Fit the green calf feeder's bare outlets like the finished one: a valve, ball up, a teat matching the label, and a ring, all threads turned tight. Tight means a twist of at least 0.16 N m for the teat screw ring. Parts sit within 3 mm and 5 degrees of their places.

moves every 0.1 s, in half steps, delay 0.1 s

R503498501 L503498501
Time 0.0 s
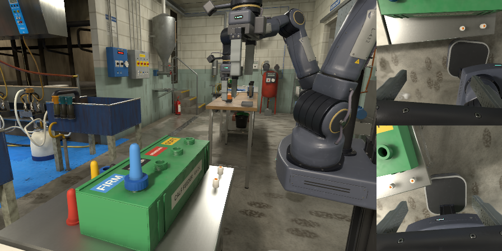C514 R543529477500600500546500589110e611452512 L535504390500600499545500589110e613448394

R503494501 L503492501
R503480501e500482500 L503480501e500482500
R503462501e500464500 L503464501e500464500
R502450499e500452500 L503452501e500452500
R503456501e500454500 L504454500e500454500
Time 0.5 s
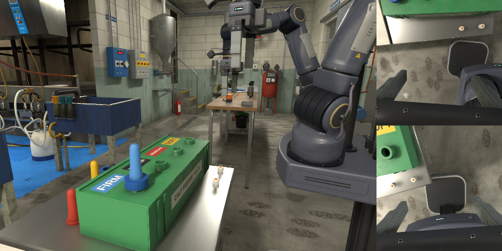C514 R543524477501600500546500589110e611449512 L535499390500600499545500589110e613445394

R503466501e500460500 L502464499e500460500
R503482501e500478500 L502482499e500478500
hold
hold
hold
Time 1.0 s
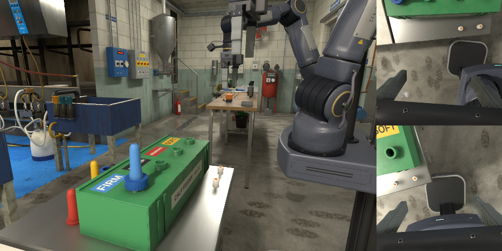C514 R543518477501600500546500589110e611441512 L534494390500600499545500589110e613437394

hold
B499502497
B497509487
B494520471
B492531455
B490540441
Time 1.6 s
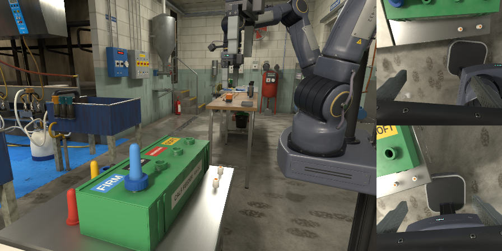C514 R544518478500600500549500587110e613441509 L532493390500600499549501587110e610437391

B488546432
B488550427
B488551426
B488548429
B489541439
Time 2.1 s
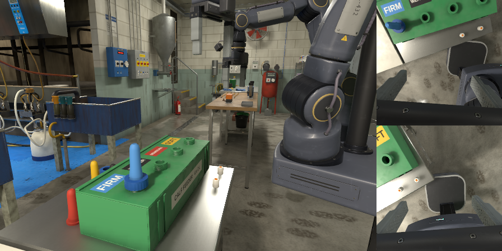C514 R547518474500600500568500573110e622441488 L515493392500600499568500573110e591437374

B491534450
B493525463
B496513481
hold
hold
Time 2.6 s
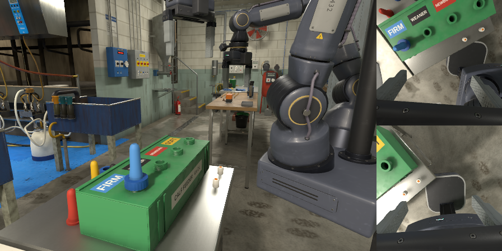C514 R548518471500600500579500561110e625441473 L503494395500600499579500561110e576437366

hold
hold
R501498497 L499502498
L490514508500498500500
L478532519502496499500
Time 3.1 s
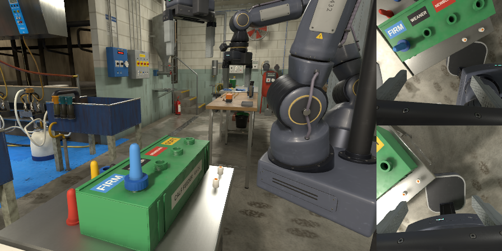C514 R549518471500600500579500561110e625441474 L503494395500600499579500562110e576437366

L462554530502494499500
L448572538500492500500
L440582544500492500500
L436584546501492502500
L436584546501492502500
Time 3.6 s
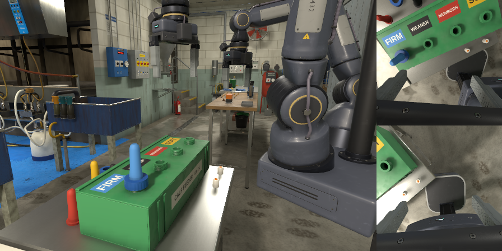C514 R549518471500600500579500561110e625441473 L493508403501600500575499566110e560437367

L436584546501490502460
L437586548501490502460
L436586549501490502460
L435584547501492502460
L436584546501492502460
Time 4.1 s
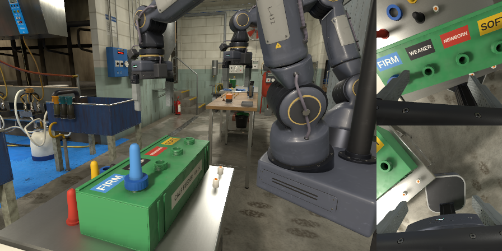C514 R548518471500600500579500561110e625441473 L476531415501600500570499572093e532443369

L436584546499492503463
L436584546499490503500e407566535
L435586547501490502500
L436584546501490502500
L441582541501492502500
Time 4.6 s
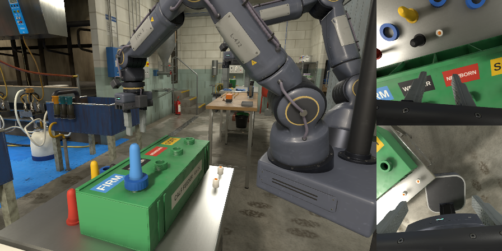C514 R549518471500600500579500561110e625442473 L459553427501600500564499577042e507459377

L448582538499492503500
L463570525499494503500
L481548515501496502500
L493522504
L498506501500498500500
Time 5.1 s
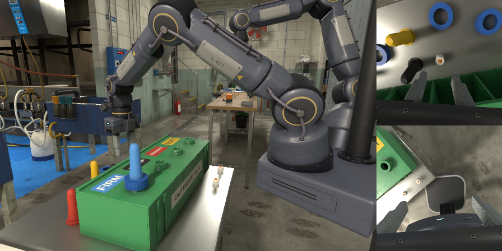C514 R548518471500600500579500561110e625442473 L447572436501600500559500581042e495474387

L502498499
hold
hold
hold
L504496500
L504494500
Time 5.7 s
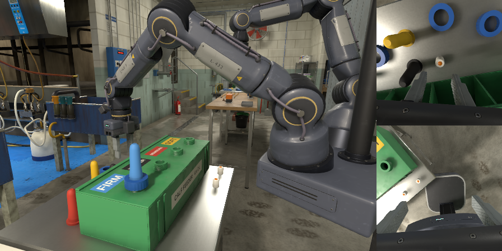C514 R549518471500600500579500561110e625442473 L447574436501600500559500581042e494475388

hold
hold
hold
L503518501501500502500
L502542504
L502568504
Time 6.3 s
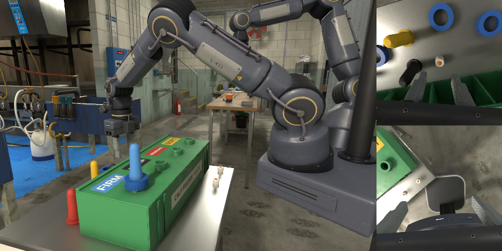C514 R549518471500600500579500561110e625442473 L447574436500600500559500581042e494475388

L502576504e475546513
L504568503e478544510
L503544501e486530508
L502522499e492516507
Le497506504
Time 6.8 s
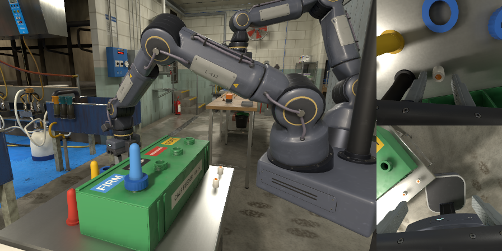C514 R548518471500600500579500561110e625441473 L447591437500600500559500581042e489484390

hold
L503496501498500501475
hold
hold
hold
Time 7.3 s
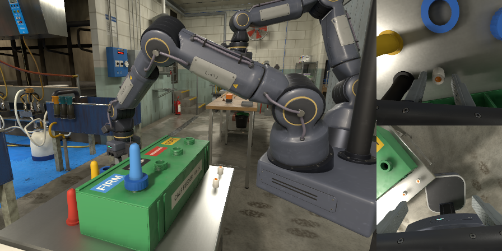C514 R549518471500600500579500561110e625441473 L447592437500600500559500581042e489485391

L504498498
hold
L502496499
L502480499500500500494
L502458499500502500500
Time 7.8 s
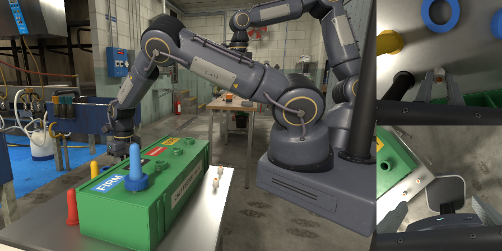C514 R548518471500600500579500561110e625441473 L447591437500600500559500581021e489485391

L504430498
L504410495500504500500
L504396491500504500500
L506398481500504500500e528452469
L507412467500504500500
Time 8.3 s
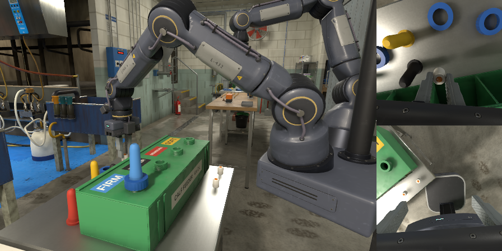C514 R549518471500600500579500561110e625441473 L447571435500600500561501579021e494474388

L513430449500504500500
L532448437502504499500
L551460431500504500500
L568470429500504500500
L580474429500504500500
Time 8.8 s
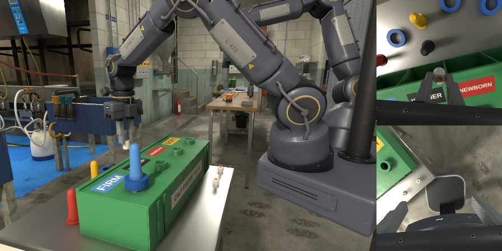C514 R548518471501600500579500561110e625441473 L454556421499600500564500577021e505461376

L585476431
L586478437499504498500
L584480441
L577482444499504498500
L562486455500504500500
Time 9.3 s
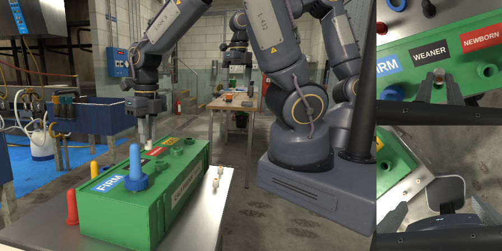C514 R549518471501600500579500561110e625441473 L475551404500600500566500575021e525447368

L545490469
L524494485
hold
hold
hold
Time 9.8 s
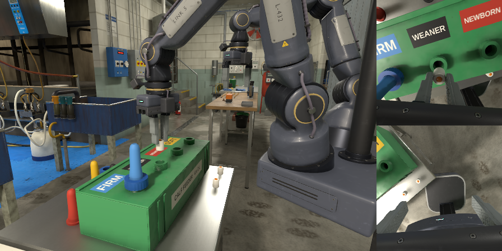C514 R548518471500600500579500561110e625441474 L483550399500600500567500574021e536442367

L504498498
L504500498
L504512500
L503528501
L503538501
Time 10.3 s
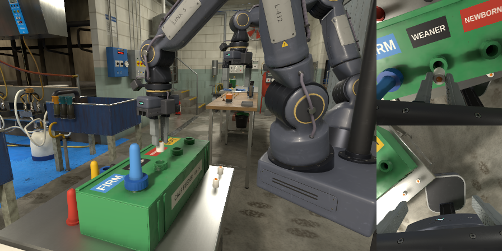C514 R549518471500600500579500561110e625441473 L483551399500600500567500574021e535442367

L503540501
L504534500
L504528500
L502520499500500500500
L504518500
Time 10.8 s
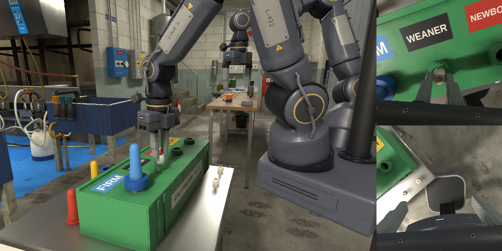C514 R549518471500600500579500561110e625441473 L483561399500600500567500574021e528445367

L504510500
L504508500
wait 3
L503500501500500500521
hold
hold
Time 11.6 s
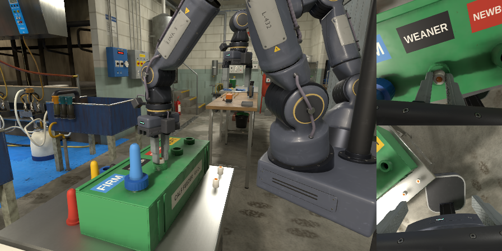C514 R549518471500600500579500561110e625441473 L483563399500600500567500574021e526447367

hold
hold
hold
L496490502
L486478508500496500500
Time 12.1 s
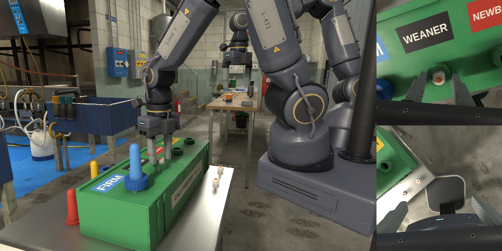C514 R549518471500600500579500561110e625441473 L483563399500600500567500574042e526447367

L463474520500494500500e485510497
L437480534500492500500
L415490544500490500504
L409498550500490500500
L407504551500490500500
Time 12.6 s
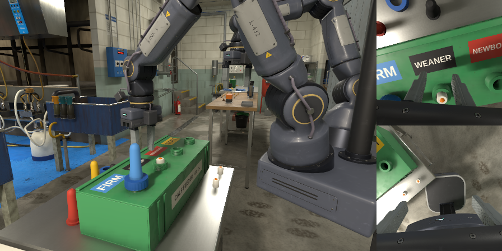C514 R548518471500600500579500561110e625441473 L468559407500600500562500578042e518451368

L404510550501488502500
L413520545501488502500
L424532541501490502500
L446540530498492501500
L468542517499492503500
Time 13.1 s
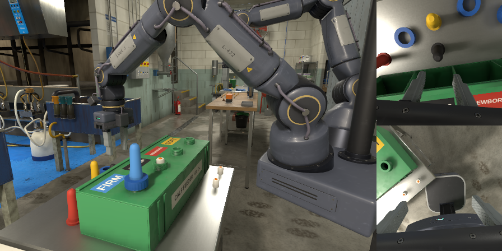C514 R548518471500600500579500561110e625441473 L445565418501600500554500584046e501466376

L489530506
L500514500501498502500
hold
hold
hold
L503514501
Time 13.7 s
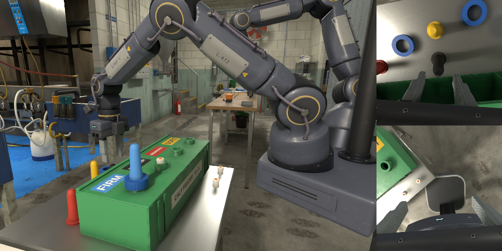C514 R549518471500600500579500561110e625441473 L442570420500600500552500586046e496471380

L503534501e484524500
L502556499
L502564499
L504556498
L504536500
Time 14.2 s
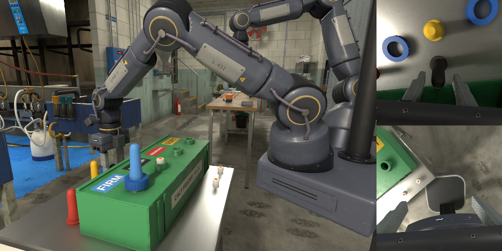C514 R548518471500600500579500561110e625441473 L442582420500600500552500585046e493477380

L504518498
L502506499
hold
L503496501500500500473
hold
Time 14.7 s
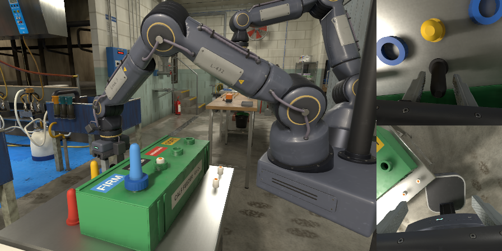C514 R549518471500600500579500561110e625441473 L442586420500600500552500585046e491480381

hold
hold
hold
hold
L502496499
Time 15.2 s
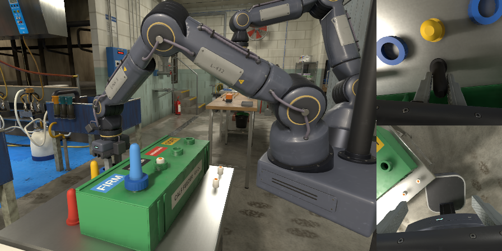C514 R549518471500600500579500561110e625441473 L442586420500600500552500585023e491480381

L502480499
L502458499500502500500
L503430501
L503410501500504500500
L504396500500504500500
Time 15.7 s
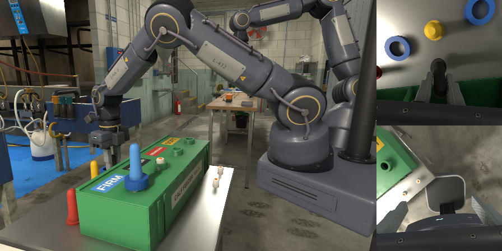C514 R548518471500600500579500561110e625441473 L442576420500600500553500585021e494476380

L505392497500504500500
L510396492500504500500e532460483
L516406487500504500500
L533432473500504500500
L553458464500504500500
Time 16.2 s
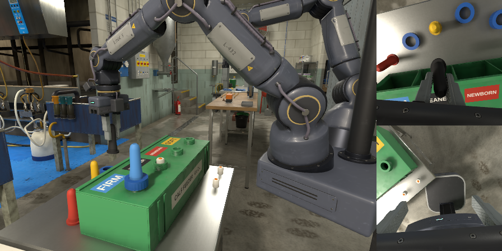C514 R549518471500600500579500561110e625441473 L444551418500600500556500583021e503464376

L577474458500504500500
L590480456500504500500
L600482454500504500500
L599484455500504500500
L593486458499504498500
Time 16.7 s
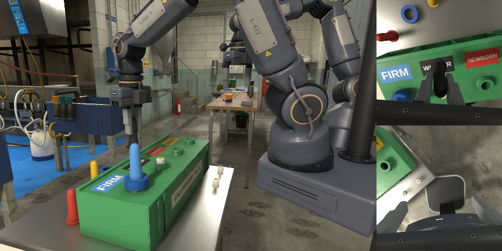C514 R549518471501600500579500561110e625441473 L465545407499600500559500581021e520450369

L588488461499504498500
L569490472
L549492478500502500500
L526496488
hold
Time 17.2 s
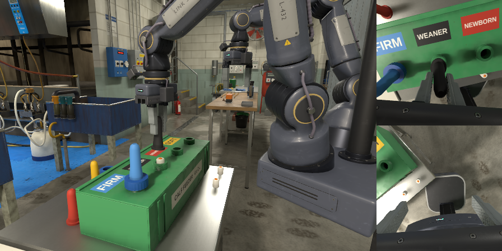C514 R549518471500600500579500561110e625441473 L482543399500600500561500579021e539441367

hold
hold
L504512500
L504528500
L504536500
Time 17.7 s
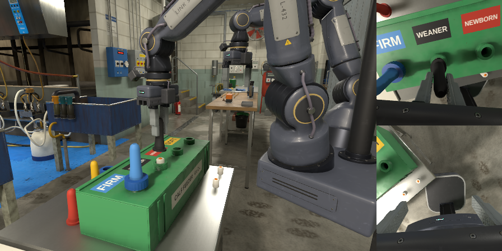C514 R549518471500600500579500561110e625441473 L483545399500600500561500579021e539441367

L502532499
L502522499502500499500
L504514500
L504510498
L504512500500500500497
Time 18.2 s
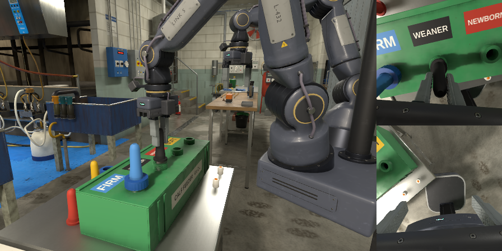C514 R549518471500600500579500561110e625441473 L483551399500600500561499579023e535443367

L504510498500500500505
hold
hold
hold
L503498501498500501504
hold
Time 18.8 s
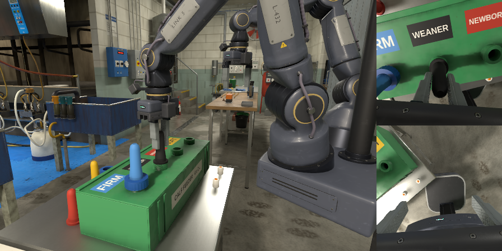C514 R549518471500600500579500561110e625441473 L483553399500600500561499579025e534443367

hold
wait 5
L503500501500500500520
hold
hold
hold
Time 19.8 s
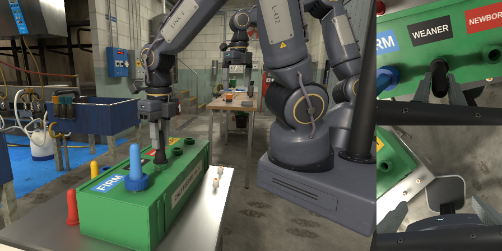C514 R549518471500600500579500561110e625441473 L483553399500600500561500579026e533443367

L502498499
hold
L502490499500494500500
L498478501500482500500
L483476502500466500500
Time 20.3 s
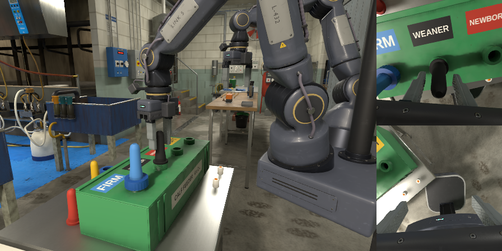C514 R548518471500600500579500561110e625441473 L483552399501600500559500581046e533443367

L461488508500450500500
L434506513500440500500
L414518517500438500500e422540504
L405524518500438500527e415550507
L400526518500438500500
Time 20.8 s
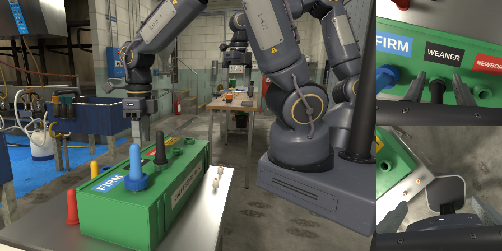C514 R548518471500600500579500561110e625441473 L467552402501600500516500599046e524447368

L401526520501436502500
L402528517499438503500
L403534514498438501500
L406540511498438501500
L413544504501438502500
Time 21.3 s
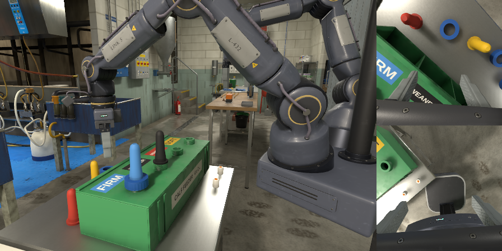C514 R549518471500600500579500561110e625441473 L441561406502600500461501592073e504462375

L424550494501438502500
L439548488499446503500
L455540488499456503500
L474522494501472502500
hold
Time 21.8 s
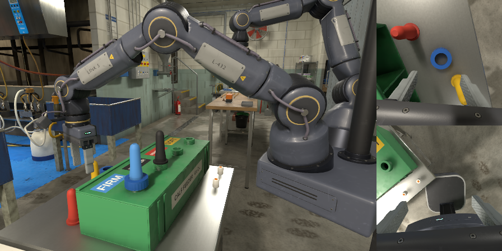C514 R548518471500600500579500561110e625441473 L424573405501600500423501564073e492479382

hold
L504498500498500501500
hold
L503498501
R500508496501496502500 L502504499501500502500
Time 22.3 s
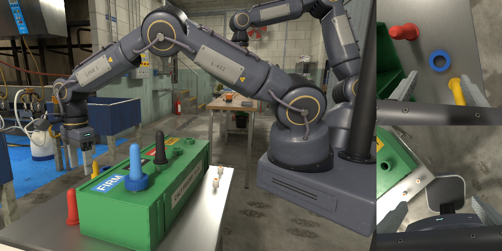C514 R549518471500600500579500561110e625441473 L424573405501600500421501562073e491480382

R497524490501490502500 L502518499
R490544482504484503500 L501538497
R481566474504476503500 L499556498e483538498
R476582465505470504500 L499564498
R475590463503468505500 L500564500
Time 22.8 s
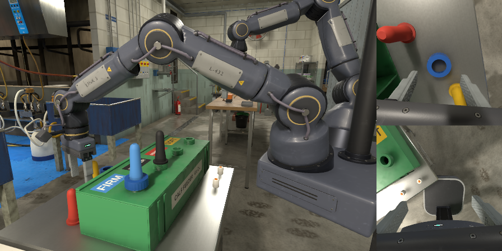C514 R545529467499600502570500571110e621443474 L423582404500600500421500562073e489484382

R477592462503468505460 L503554501
R475592463503470505460 L503538501
R474592462503470505460 L502520499500500500471
R475592463503470505460 L502508499
R476588465504470507460
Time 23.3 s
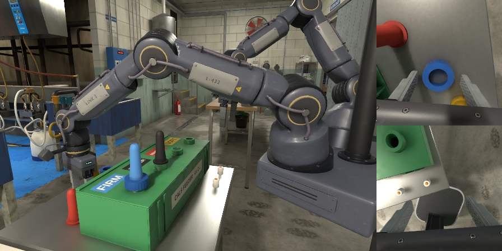C514 R538553457494600503547500588083e606449473 L423593405501600500422500562073e486492383

R477584467502468508466
R482572471501472506500
R489552479500480504500
R492530486502486504500
R499510494501494502500
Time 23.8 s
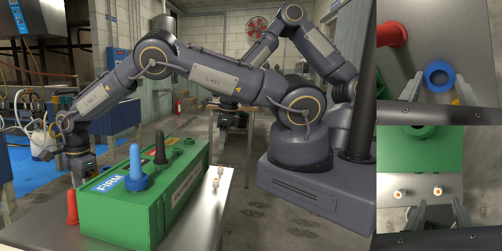C514 R533572450489599503526500597042e592458470 L423594405501600500421500562053e486492383

L504486500501496502500
L504468500501488502500
L506440499500478500500
L511416499499468498500
L520400498500464500500
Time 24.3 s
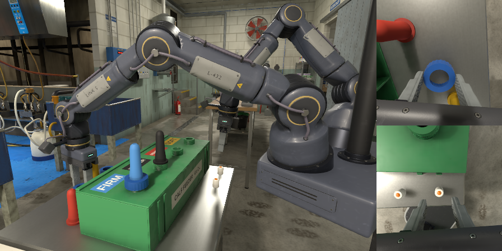C514 R532572450488599503524500597042e591459469 L424586404500600500415500553053e487488383

L530394497500462500500
L544396497500462500500
L554398495500460500500e553422485
L565406494499460498500
L573414492499462498500
